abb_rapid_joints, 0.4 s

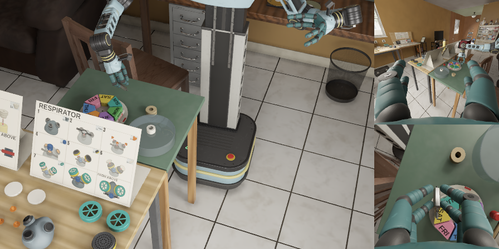R joints 5 46 -10 95 63 -94 -8, 396 -331 123, -10 28 -96, 94 33 0, 11, tips 19 -14 131, 19 14 131, -19 14 131, -19 -14 131. L joints -25 18 67 125 127 -97 33, 290 350 441, 58 -81 -7, -81 -58 -2, 112, tips 19 66 131, 19 -66 131, -19 -66 131, -19 66 131. Torso joints 808. Base. Camera 1819 370 1451, -67 -20 -71, -28 96 0
T_ROB_R: MoveAbsJ [5.0,45.7,-9.9,95.3,62.9,-94.2,-7.6], vmax, fine, tool0;
T_ROB_R: g_MoveTo 11.4;
T_ROB_R: Set_thumb [18.5,-13.6,131.3];
T_ROB_R: Set_index [18.6,13.9,130.9];
T_ROB_R: Set_middle [-18.6,13.9,131.2];
T_ROB_R: Set_ring [-18.6,-13.8,131.1];
T_ROB_L: MoveAbsJ [-25.1,17.6,66.6,125.5,126.9,-96.6,33.2], vmax, fine, tool0;
T_ROB_L: g_MoveTo 111.7;
T_ROB_L: Set_thumb [18.6,66.1,131.0];
T_ROB_L: Set_index [18.6,-66.2,131.0];
T_ROB_L: Set_middle [-18.6,-66.2,131.0];
T_ROB_L: Set_ring [-18.6,66.2,131.0];
Set_torso [808.5];
Set_base [0.0,0.0,0.0];

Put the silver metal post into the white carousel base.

T_ROB_R: MoveAbsJ [19.3,41.8,-32.5,93.6,21.6,-90.0,2.7], vmax, fine, tool0;
T_ROB_R: g_MoveTo 10.9;
T_ROB_R: Set_thumb [18.5,-13.8,131.3];
T_ROB_R: Set_index [18.6,14.2,131.0];
T_ROB_R: Set_middle [-18.6,0.0,125.4];
T_ROB_R: Set_ring [-18.6,-0.7,125.6];
T_ROB_L: MoveAbsJ [-25.1,17.5,66.6,125.4,126.9,-96.6,33.1], vmax, fine, tool0;
Set_base [-0.1,-0.1,0.0];
